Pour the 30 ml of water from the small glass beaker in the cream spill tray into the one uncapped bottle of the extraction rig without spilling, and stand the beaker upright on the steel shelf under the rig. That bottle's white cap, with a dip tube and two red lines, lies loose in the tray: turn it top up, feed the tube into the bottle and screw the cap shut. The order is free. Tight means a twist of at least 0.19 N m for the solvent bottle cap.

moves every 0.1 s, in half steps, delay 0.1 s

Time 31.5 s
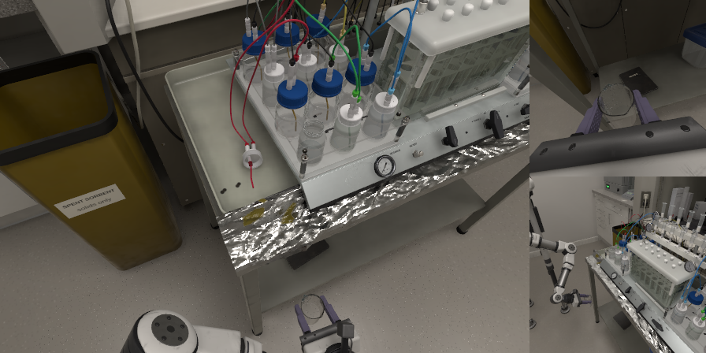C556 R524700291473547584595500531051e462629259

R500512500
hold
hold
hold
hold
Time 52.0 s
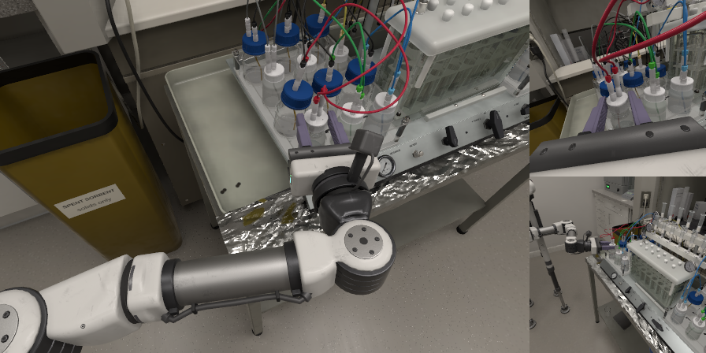C556 R519594336489510599599500511037e437595258

R500512500
R500512500
R500500500
hold
hold
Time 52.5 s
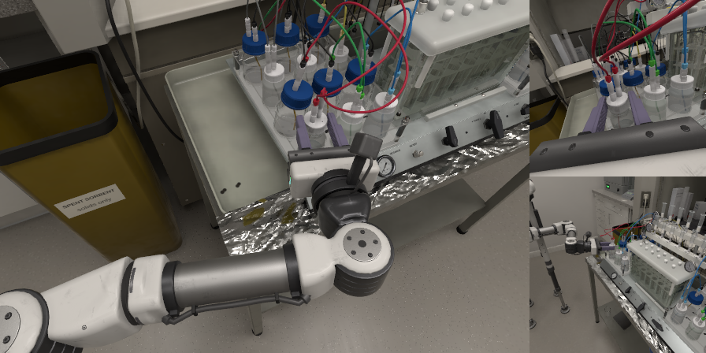C556 R519594336489510599599500511037e437595258

hold
hold
hold
hold
hold
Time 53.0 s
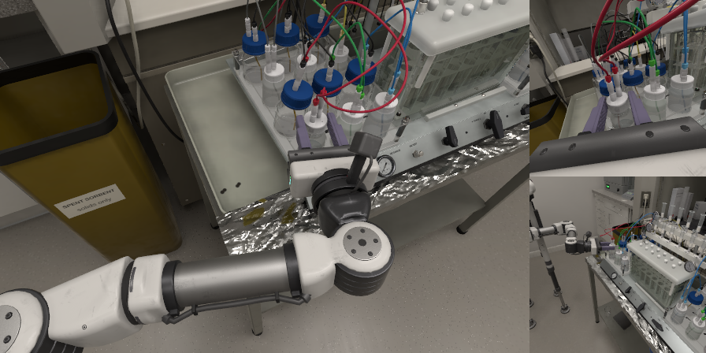C556 R519594336489510599599500511037e437596258

R500498500
R501498498
R502498497
R502504497
R501508498
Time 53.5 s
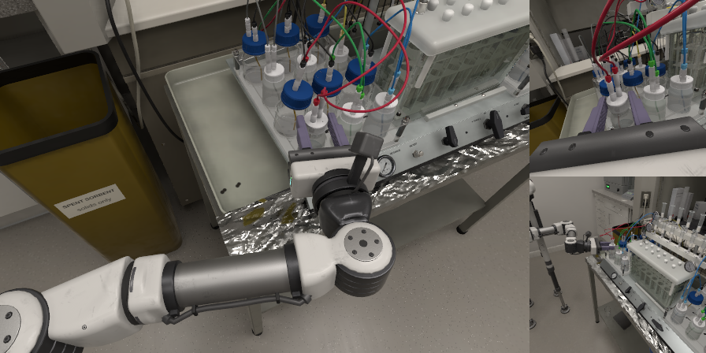C556 R519594336489510599599500511037e437595258

R501512498
R500510500
R500510500
R500512500
R500514500
